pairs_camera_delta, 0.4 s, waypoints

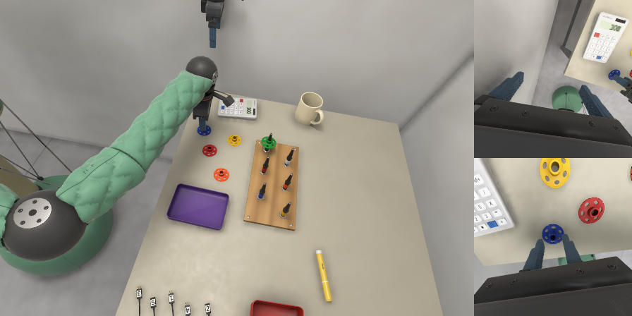R -114 -122 896, -8 55 83, -9 83 -55, 36. L -77 -437 919, -8 55 83, -8 83 -56, 110. Camera 728, 8 -55 -83

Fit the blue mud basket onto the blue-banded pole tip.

R: position x=-1 y=+12 z=+18 rotation rx=-0.1 ry=-0.1 rz=+0.0 | L: position x=+1 y=+0 z=+0 rotation rx=+0.0 ry=+0.1 rz=+0.0
